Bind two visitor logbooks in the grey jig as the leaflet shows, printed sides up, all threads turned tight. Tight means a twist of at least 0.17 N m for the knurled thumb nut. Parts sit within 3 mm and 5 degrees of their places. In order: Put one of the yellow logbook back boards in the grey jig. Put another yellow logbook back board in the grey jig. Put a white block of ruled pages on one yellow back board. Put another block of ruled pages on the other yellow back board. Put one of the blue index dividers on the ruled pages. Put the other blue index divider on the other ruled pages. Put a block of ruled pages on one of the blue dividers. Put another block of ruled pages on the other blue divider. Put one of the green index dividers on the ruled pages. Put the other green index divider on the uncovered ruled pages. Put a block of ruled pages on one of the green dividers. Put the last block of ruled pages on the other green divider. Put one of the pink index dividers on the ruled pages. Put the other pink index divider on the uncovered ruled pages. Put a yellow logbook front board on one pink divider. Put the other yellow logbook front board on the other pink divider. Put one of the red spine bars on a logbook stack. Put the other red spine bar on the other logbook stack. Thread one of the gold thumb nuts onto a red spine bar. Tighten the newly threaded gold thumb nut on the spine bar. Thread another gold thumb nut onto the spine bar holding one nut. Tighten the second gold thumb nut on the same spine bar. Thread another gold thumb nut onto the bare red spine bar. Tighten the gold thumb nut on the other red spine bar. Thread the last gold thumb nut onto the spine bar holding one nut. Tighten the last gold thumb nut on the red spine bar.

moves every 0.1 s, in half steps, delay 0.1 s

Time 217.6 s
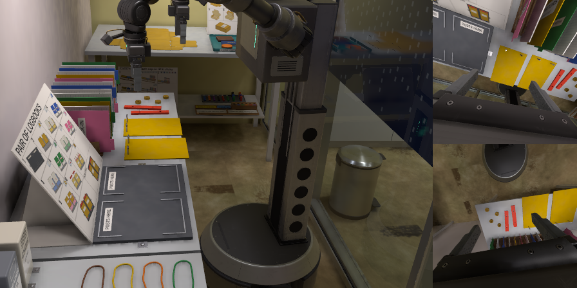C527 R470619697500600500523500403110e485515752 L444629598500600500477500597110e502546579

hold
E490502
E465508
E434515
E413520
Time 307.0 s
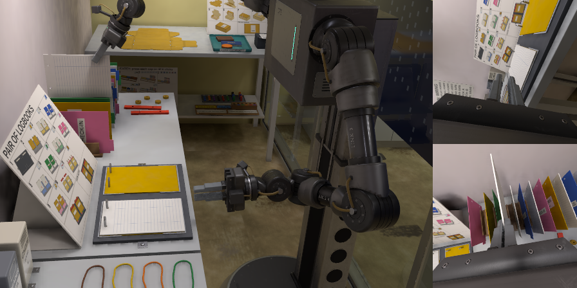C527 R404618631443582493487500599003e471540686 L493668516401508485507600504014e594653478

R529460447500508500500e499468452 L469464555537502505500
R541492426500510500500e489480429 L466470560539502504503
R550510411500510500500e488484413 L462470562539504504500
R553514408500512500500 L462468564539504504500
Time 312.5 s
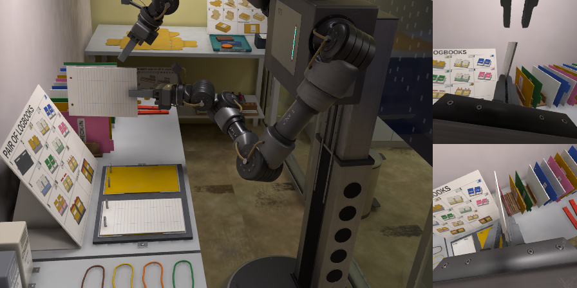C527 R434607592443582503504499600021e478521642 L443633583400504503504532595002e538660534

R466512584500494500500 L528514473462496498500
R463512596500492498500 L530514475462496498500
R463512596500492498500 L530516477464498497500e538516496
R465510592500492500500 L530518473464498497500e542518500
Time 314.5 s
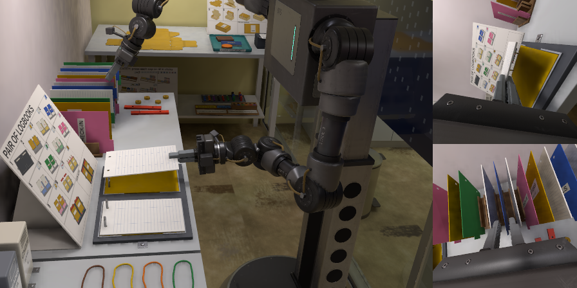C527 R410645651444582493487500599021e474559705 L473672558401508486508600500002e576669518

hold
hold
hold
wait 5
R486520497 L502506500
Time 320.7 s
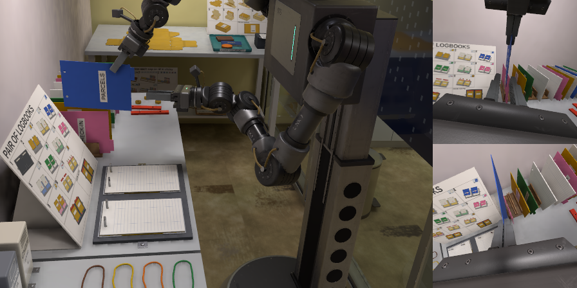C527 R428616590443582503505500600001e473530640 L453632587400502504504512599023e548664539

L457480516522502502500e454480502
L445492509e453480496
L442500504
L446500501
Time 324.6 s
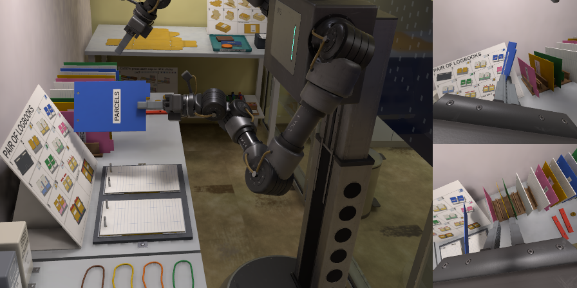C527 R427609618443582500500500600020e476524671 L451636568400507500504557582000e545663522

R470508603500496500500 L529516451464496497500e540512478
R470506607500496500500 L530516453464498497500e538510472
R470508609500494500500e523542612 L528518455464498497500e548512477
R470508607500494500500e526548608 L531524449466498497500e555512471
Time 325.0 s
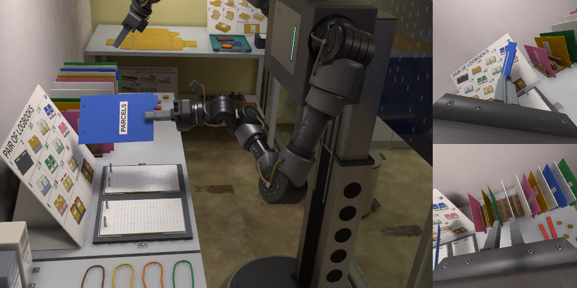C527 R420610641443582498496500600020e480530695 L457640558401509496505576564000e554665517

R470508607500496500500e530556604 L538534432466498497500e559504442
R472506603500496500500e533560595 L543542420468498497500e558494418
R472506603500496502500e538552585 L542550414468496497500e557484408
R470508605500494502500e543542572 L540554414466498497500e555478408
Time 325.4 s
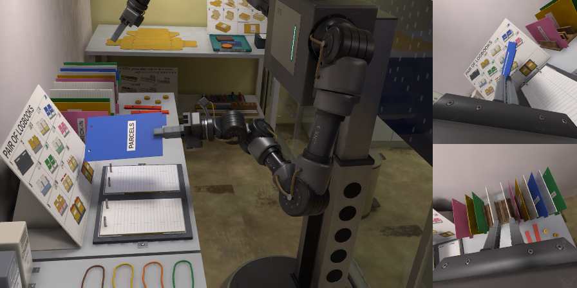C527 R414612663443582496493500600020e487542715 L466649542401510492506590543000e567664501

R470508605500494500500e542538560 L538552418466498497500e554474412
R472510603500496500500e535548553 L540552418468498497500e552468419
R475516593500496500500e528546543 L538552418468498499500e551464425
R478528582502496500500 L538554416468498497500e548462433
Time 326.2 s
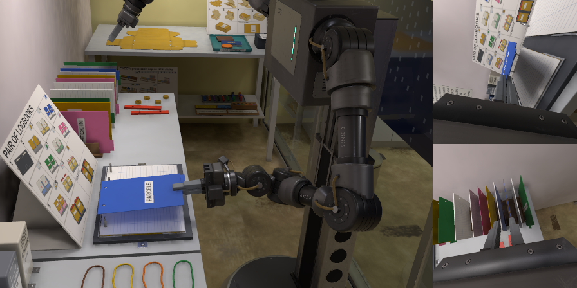C527 R404627696443582492487500599020e497559731 L480670511401508486508600501000e585652474

R497608508 L502516498
R500592500e490546499
R502546498e496528500
R504510498e500512502
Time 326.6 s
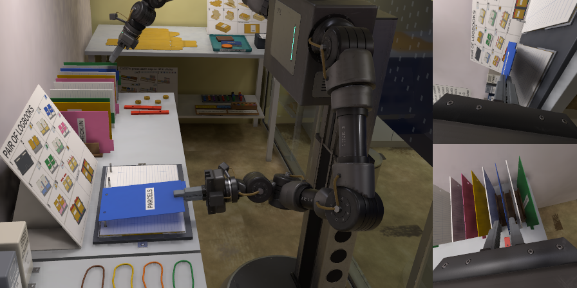C527 R404645698443582492487500599020e495567731 L480672511401509485508600501000e585652474

hold
hold
hold
hold
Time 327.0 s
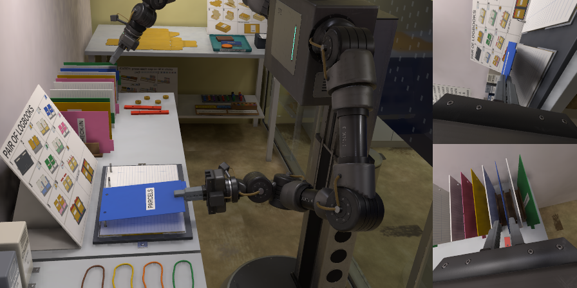C527 R404645698443582492487500599020e495568731 L480672511401508485508600502000e585652474

hold
hold
hold
hold
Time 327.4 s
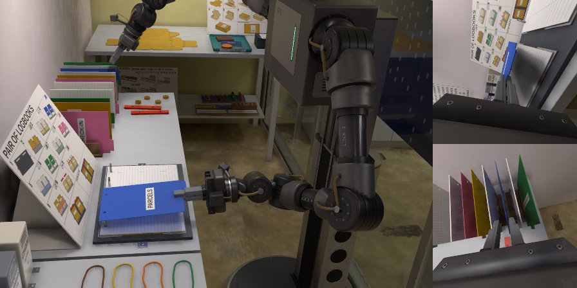C527 R404645698443582492487500599020e495568731 L480672511401508485508600502000e585652474

R484520498502498500500 L498506500500500498500
R469540495 L498512500
R467548493 L498514500
R471544493 L498512500
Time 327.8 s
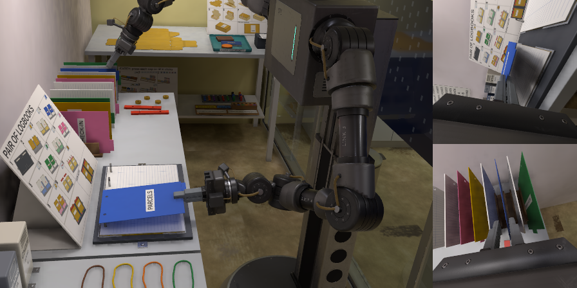C527 R399651697443582492486500599020e490570727 L480674511402509485509600501000e585652475

R478534496500500500500 L500508500
R484522498 L502506500
R492510499 L502506500
R498504500500500500480 L502508500
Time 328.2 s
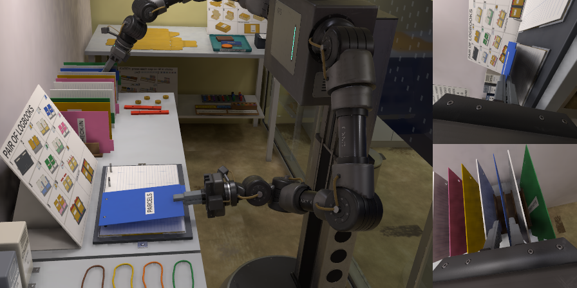C527 R395657696443582492486500599020e487573724 L480676511402509485509600501000e585653475

L502512500
L500514500
L500510500
L500506502
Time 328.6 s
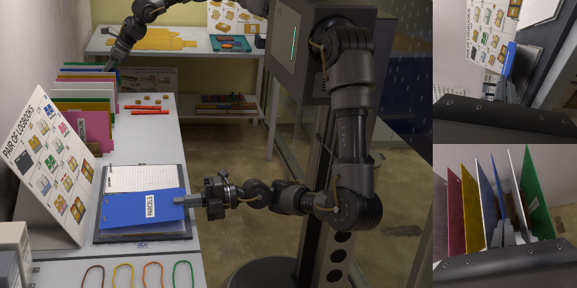C527 R395657696443582492486500599001e487573724 L480678511402509485509600501000e585653476

L500508500
L498510500
L500512500
L502510500
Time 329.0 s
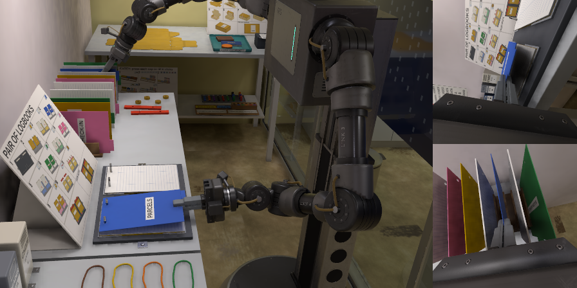C527 R395657696443582493486500599001e487573724 L480680511402509485509600501000e585654477

L502506500
hold
hold
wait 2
R500480500 L500500500500500500514
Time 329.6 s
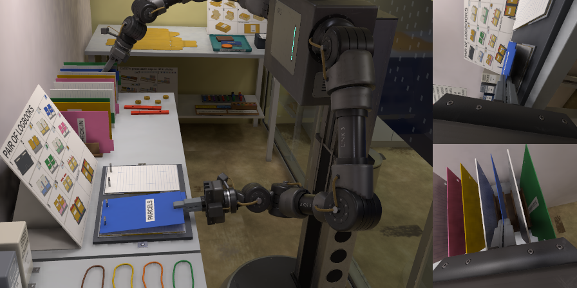C527 R395657696443582493486500599001e487573724 L480681511402509485509600501000e585654477

R500456500 L504500500
R502426498 L530500503
R502402498 L557496509
R502386498e510446503 L565480510
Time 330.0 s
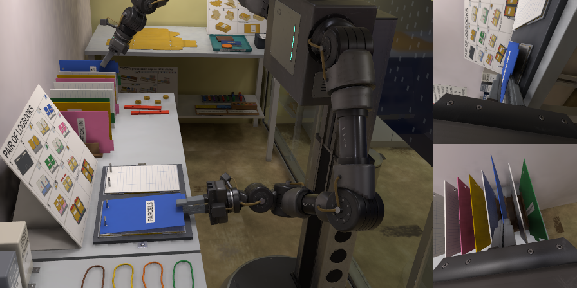C527 R395643696443582492486500599001e489567725 L486681512402510485510600502014e590654477

R502386500e508446499 L553460507
R500388500e508450497 L529438513
R498392498e505452493 L508422523504500502500
R504410482e501454488 L489432535518500502500
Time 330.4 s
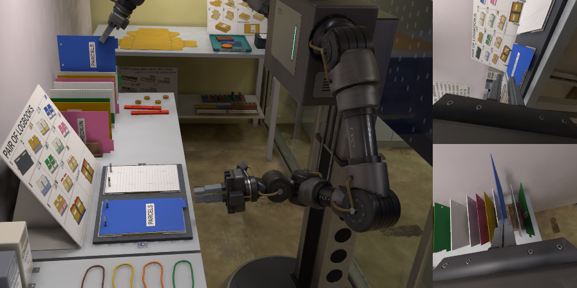C527 R395616696443582492486500599001e491556725 L493667516402510486509599504014e595652476

R512432459500502500500 L476450544530500503500
R521464430500504500500 L467464555537502505500e463530538
R527492405500506500500 L464468562539502504503e458530544
R530506395502506500500 L462470564539502504500e459532550
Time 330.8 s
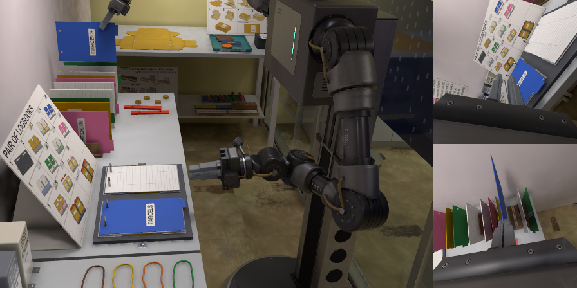C527 R400610683443582494489500599001e489550721 L487660526401511489507596527016e588658483

R530506393500504500500 L462470564539502504500
R532506396500504498500 L464470564539502504500
R534506394500506498500 L464468566539502504500
R534506392500506500500 L464468566538504502500
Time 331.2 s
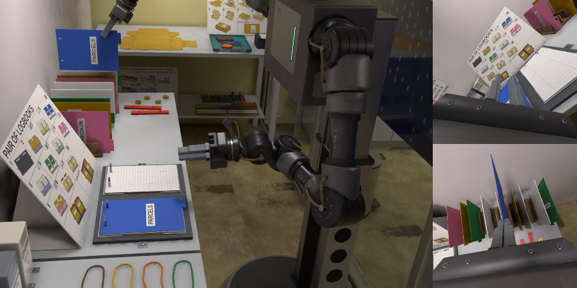C527 R408612657443582497494500600001e482546711 L478653542401510493505583556017e580664496

R532508392500504500500e461474423 L462468564538504502500
R532506392500504500500e464470415 L462470562537502505500
R532506394500504500500 L464470564537502505503
R532506396500506500500e470470400 L464468564536502503500e449508557
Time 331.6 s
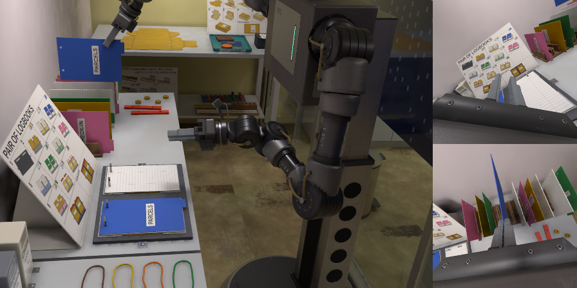C527 R413613637443582498496499600001e474541693 L471647554400509497504567574020e570668510

R534506394e477462390 L464466564538502502500
R532504394500504498500e485466387 L464468562539502504500
R534506394500506498500e493466380 L464470564537504505500
R534506394500506500500e498474378 L464468564537504505500
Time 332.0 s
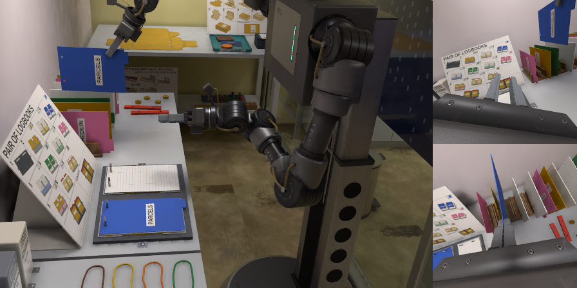C527 R421615612443582501501499600001e470534669 L462639569400506502504540591020e560668522

R534504394500504500500e501486383 L464468564538502502500
R532506394500504500500e511488382 L464468564538502502500
R531506401500504500500e521484383 L466470562534502503500
R520502438e517490428 L480482538520502502500e466488521
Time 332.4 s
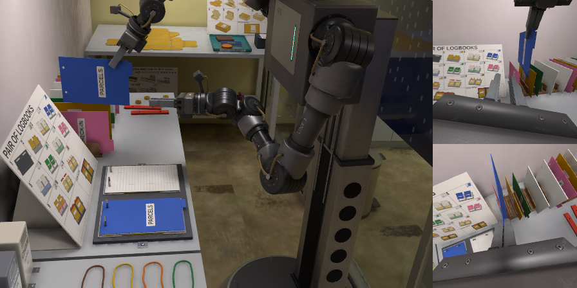C527 R427616593443582503504499600001e472530643 L455634581400503503504518598020e552666535

Re506496475 L493492515508502501500e465488489
R500500500498500500500 L498498504e466488479
L486488525512500501500e475490512
L470478547526502502500e476488542
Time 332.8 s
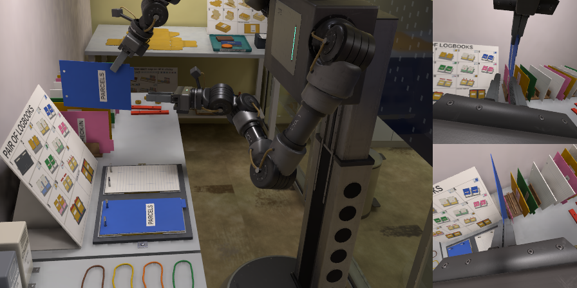C527 R428616590443582503504500600001e473530640 L453632584400502504504511599020e545663535

L455480538522502502500e469484533
L445492517e463482510
L442498504502500500500e462480498
L446502499
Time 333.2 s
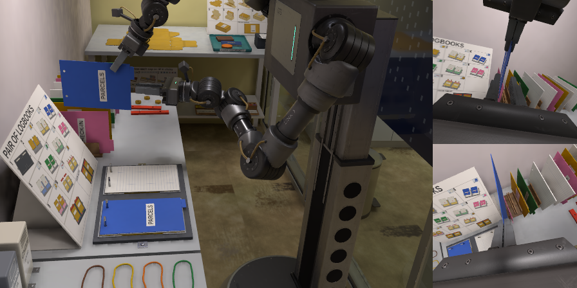C527 R428616590443582503504500600001e473530641 L442629590400500505505500600020e538659540

L456500500
L472500503
L488500501
L496498500
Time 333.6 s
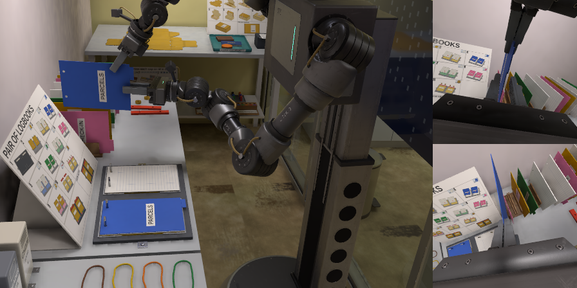C527 R428616590443582503504500600001e473530641 L435629590400501505505500600020e534657539

hold
hold
L500500500500500500480
hold
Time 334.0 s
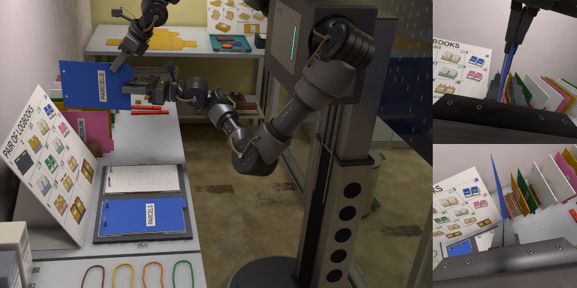C527 R428616590443582503504500600001e473530641 L435629590400501505505500600019e534657539

L502500500
hold
hold
hold
hold
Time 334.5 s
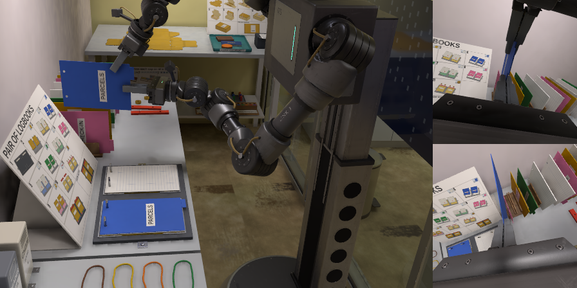C527 R428616590443582503504500600001e473530641 L435629590400501505505500600000e534657539

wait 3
R500500498500502502519
hold
R500500498500500500500
hold
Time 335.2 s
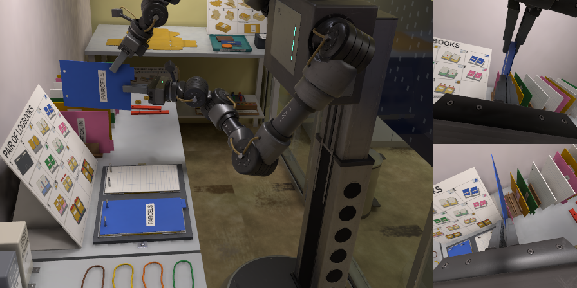C527 R428616590443582503505500600020e473530640 L435629590400501505505500600000e534657539

R506490501
R518474500
R528460499e522464502 L505502493494500501500
R532456499e528456499 L518508482478500498500
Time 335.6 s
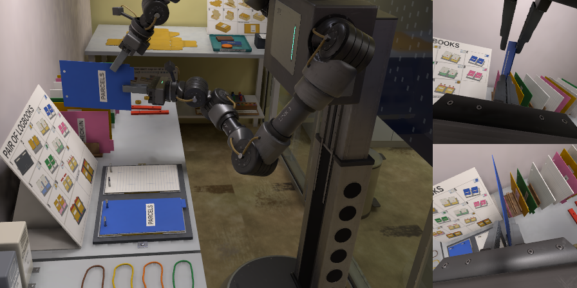C527 R431611590443582503505500600020e475526641 L435630590400501505505502600000e534657539

R526464498 L530512475466498497500
R514482499 L531514471462498498500
R496500517500498500500 L529516471464498497500
R473510553500494500500 L527518471461496496500
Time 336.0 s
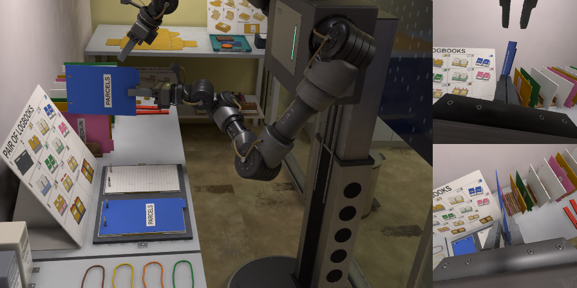C527 R435606590443582503505500600020e478522642 L441632585400503504504525597000e537659534

R460512584500492500500 L528516475461498496500e512508483
R459514596500492500500 L530514477462498498500e525514490
R461514596500490500500 L530514473462498498500e540518498
R462512590500490500500 L531516471464496497500e551520507
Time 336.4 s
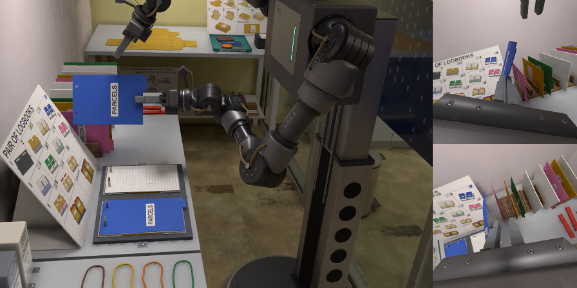C527 R427609607443582500499499600020e474525662 L447636579400507501504551586000e543662532

R460512588500490500500 L529518471464496497500e549520507
R460516586500490500500 L528520473462498498500e540516498
R460520586500492500500 L528524475461498496500e540514494
R465526576500492500500 L530528473461498496500e550514497
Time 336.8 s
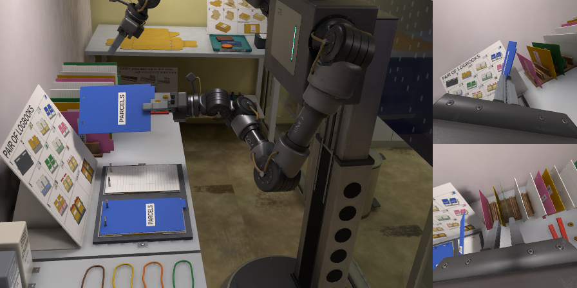C527 R418612625443582496491499600020e475530683 L454639573400509497505573568000e552666531

R472536563500492500500e503546570 L534534473462498498500e551514491
R479548550500494500500e496564563 L537542468462498498500
R484564538e488574547 L537550468464498497500
R488582523e484568526 L535556470464496497500
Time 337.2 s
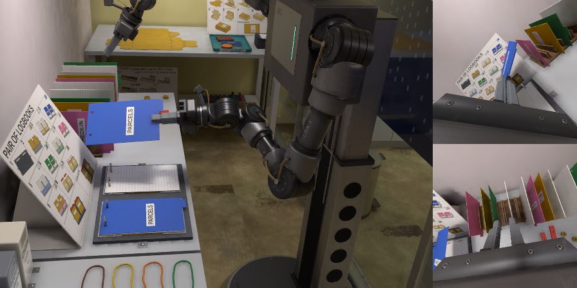C527 R412623639444582493486499599020e474543696 L462649566401510492506590542000e562668527

R493596513e483560510 L534558473462496498500e548506475
R498600502e482560500 L534560475462498498500e559508484
R502582500e484550498 L536560472462498498500e557504483
R504542500e494526501 L534558475463498495500
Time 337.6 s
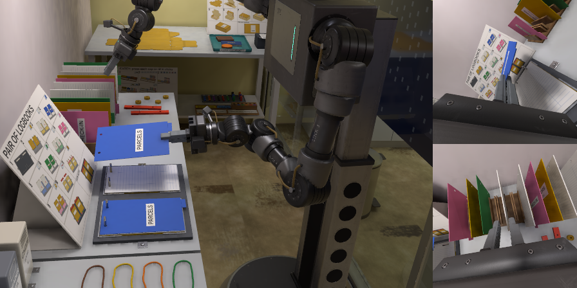C527 R411642641444583493487499599020e470555696 L468660561401510488507598519000e573670522

Re500504502 L526554481470498497500
L517548488
L508534495496500500500
L502516498
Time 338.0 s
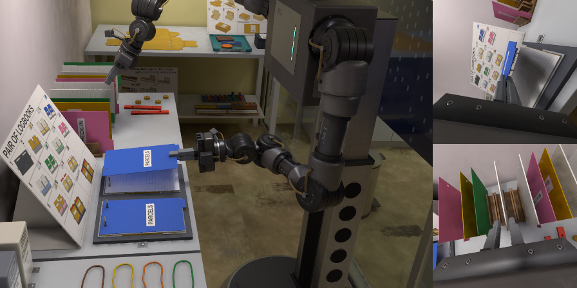C527 R412644641444582493487499599020e470556696 L473671558401509485509600501000e578670519

hold
hold
hold
hold
hold
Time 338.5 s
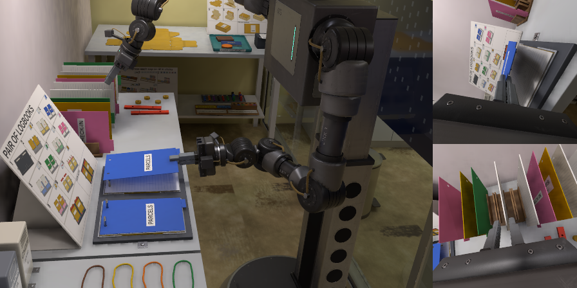C527 R411644641444582493487499599020e470556696 L473672558401509485509600501000e578670519

hold
L500500500
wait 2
R484520498 L502506500498500500500
R469540495498500502500 L502512498
R465550495e489546493 L500514498
R470544499e489550495 L498512498
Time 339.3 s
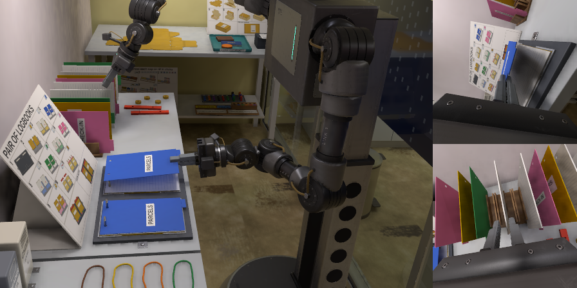C527 R407650640443582492487500599020e468562694 L473674557401509485509600501000e578670519

R478534498e493536495 L500508500
R484522498e495524494 L500506500
R492510499e500512500 L502506500
R498504498500500500480e500506500 L504508500
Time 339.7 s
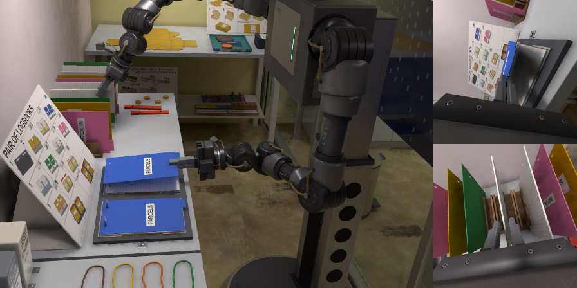C527 R403657640443582492487500599020e467568693 L473676557401508485508600501000e578670519

L504514500
L500516498
L498510500
L498506502
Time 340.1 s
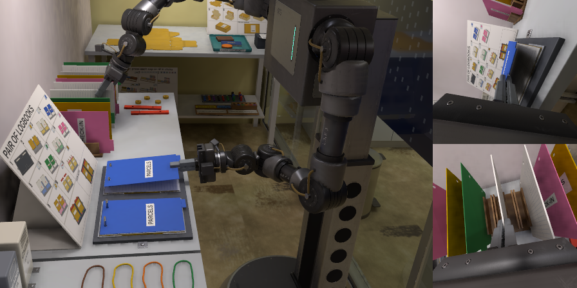C527 R403657640443582492487500599003e467568693 L473678557401509485509600500000e578670519

L498506502
L500510500
L502512500500500498500
L502512500
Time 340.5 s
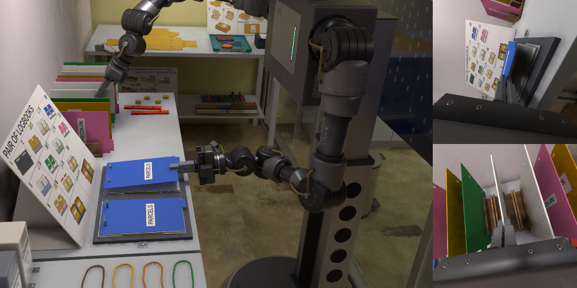C527 R403657640443582492487500599003e467568693 L473680557402509485509600501000e579670520

hold
hold
L500500500
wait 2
R500482500 L500500498500500500514
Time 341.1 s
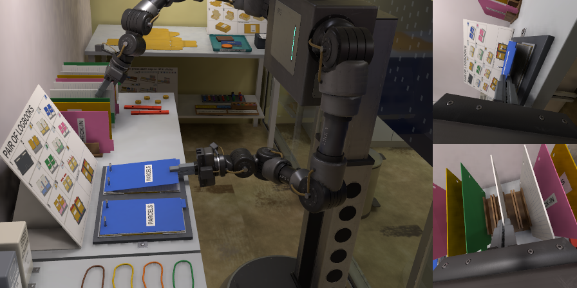C527 R403657640443582493487500599003e467568693 L473681557402510485510600501000e579670520

R500460500 L506500499
R502430500 L530498503
R502410500e513442509 L557496509
R502396500e515436507 L565480510
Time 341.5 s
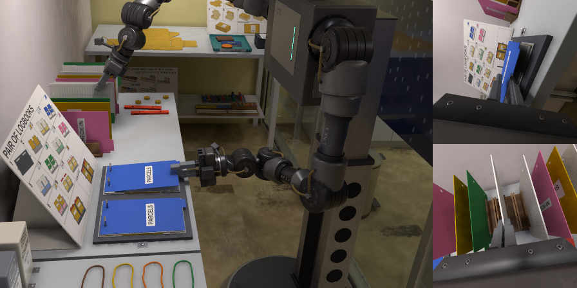C527 R402646640443582492487500599003e469560694 L477681558402510485510599501014e583670520

R502394500e517438506 L555460509
R500394500e518438504 L529436511502500502500e536498519
R498398500e518440500 L505420512506500501500e521502530
R503408492e518444494 L489430515518500502500
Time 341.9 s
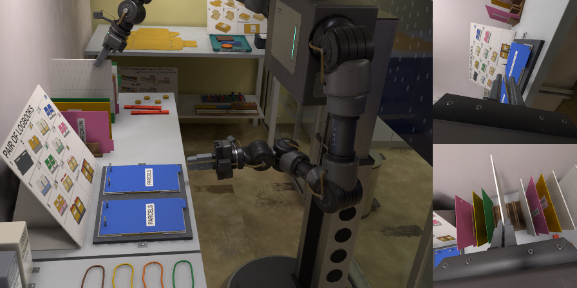C527 R403624640443582492486500599003e472547695 L487671560402510485510600502014e591670523

R510422479500502500500 L482452518530500503500
R522452454500506500500 L476466518537502505500
R533484428500508500500 L472470521539502504503
R542504412500508500500 L470470523539502504500
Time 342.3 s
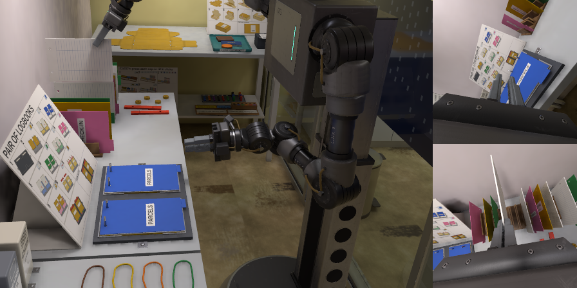C527 R406611633443582493489501599003e472539688 L482661564401511488508597523014e587670527

R545512407500510500500 L468470525539502504500
R547512407500510500500e483484403 L468468525539502504500
R548512409500510500500e492476396 L468468525539502504500
R548510409500508500500e500476392 L468468525536502503500
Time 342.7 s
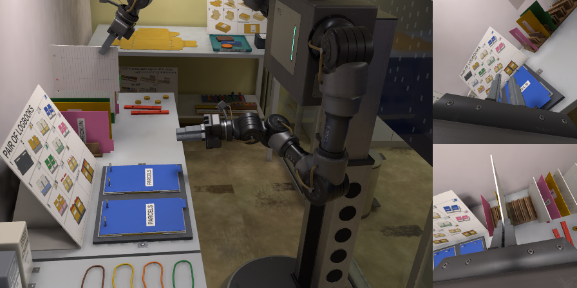C527 R417613611443582498497501600003e469536668 L475653570401510493505585553017e580670532

R548510409500508500500e509472387 L470470523536502503500
R547510407500510500500e515478384 L470468525539504504500
R546512413500510500500e520484390 L468468525539504504500
R529506445e515490430 L468468525538502502500
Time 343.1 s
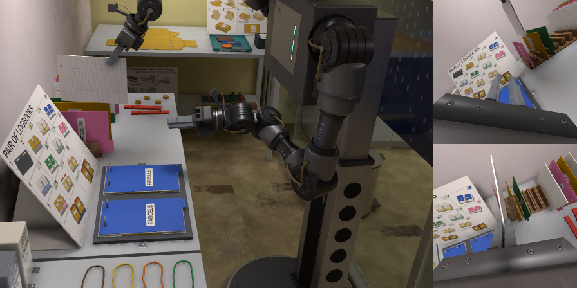C527 R426615594443582502504501600003e472531644 L469648575400509497504569572017e573670537

L468468525536502503503
R500500504 L469470529537502505500
L469470529537502505500
L468468527536502503500
